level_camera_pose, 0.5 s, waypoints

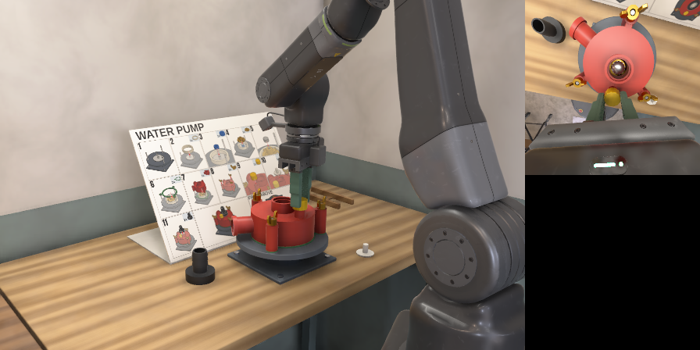R 81 332 972, 0 100 0, 51 1 86, 28. Base. Camera 484, 0 28 96, 100 -1 0
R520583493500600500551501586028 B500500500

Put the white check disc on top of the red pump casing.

R520582493500600500552500585042
